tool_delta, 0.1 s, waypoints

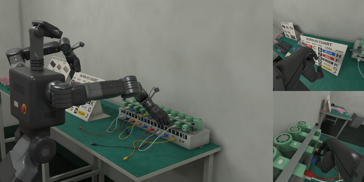R 175 675 1891, 37 90 24, 60 -3 -80, 1, tips 16 35 106, 18 57 109, 7 45 63, -10 43 56, -22 42 51. L -370 454 2265, 28 96 -11, -3 -10 -99, 13, tips 17 -27 107, 17 -67 108, 7 -43 74, -10 -40 66, -22 -40 59. Base. Camera 776, 0 25 97, 100 -1 0

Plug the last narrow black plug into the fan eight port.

R497500499501500497499t505512494i503486491m500501500r499500500l500500500 L501500500501500500501t500500500i500500500m500500500r500500500l500500500 B500500500
